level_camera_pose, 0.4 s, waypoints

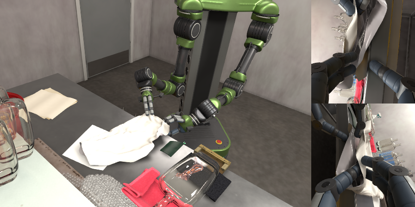R 17 614 850, 13 10 -99, -19 -97 -12, 0, tips 0 -6 146, 12 5 148, -12 4 147. L 84 636 782, -90 -10 -43, -9 99 -4, 20, tips 0 19 145, 12 -18 147, -12 -18 147. Camera 1403, 4 55 84, 100 -7 0
R504653463513510401481403488000t500500500i500500500m500500500 L521659446410490457491599496020t500500500i500500500m500500500

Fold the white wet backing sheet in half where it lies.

Rt500517491i500486494m500486494 L521659446410490457491600496020i500499500m500500499
